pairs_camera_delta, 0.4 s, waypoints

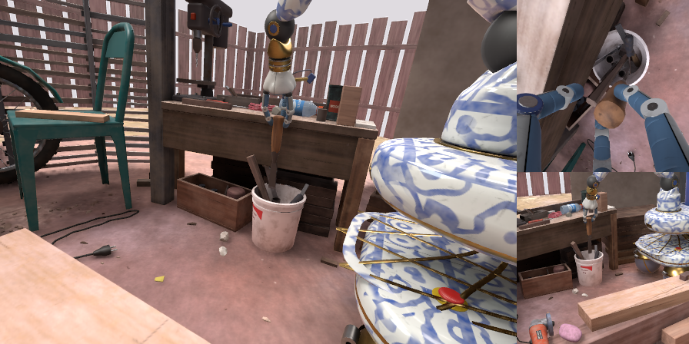R 65 -162 804, 5 78 62, -38 59 -71, 38, tips 0 -33 147, 21 11 153, -21 11 153. Camera 547, 10 -94 -31

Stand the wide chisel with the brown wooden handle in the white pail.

position x=-17 y=+140 z=+43 rotation rx=+0.0 ry=-0.4 rz=-0.1 grip=-15 thumb thumb_x=+0 thumb_y=+0 thumb_z=+1 index index_x=-11 index_y=-2 index_z=-3 middle middle_x=+11 middle_y=-2 middle_z=-3
